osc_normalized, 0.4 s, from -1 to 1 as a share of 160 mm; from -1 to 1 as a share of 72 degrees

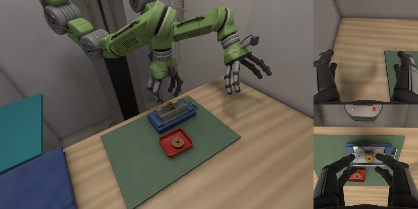R 483 34 129, 0 0 -100, -4 100 0, 49, tips 19 -33 147, 18 32 147, -18 32 147, -18 -32 147. L 625 304 147, 71 1 -70, 1 -100 0, 126, tips 18 82 142, 18 -82 142, -18 -82 142, -18 82 142. Base. Camera 887 -194 494, -68 31 -66, 49 87 -9

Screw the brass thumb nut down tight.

[-0.223, -0.343, 0.188, -0.001, -0.001, 0.245, 0.05, 0.000, 0.000, 0.000, 0.000, 0.000, 0.000, 0.000, 0.000, 0.000, 0.000, 0.000, 0.000, 0.000, 0.000, 0.000, 0.000, 0.000, 0.000, -1.00, 0.000, 0.000, 0.000, 0.000, 0.000, 0.000, 0.000, 0.000, 0.000, 0.000, 0.000, 0.000, 0.000, 0.000, 0.000]
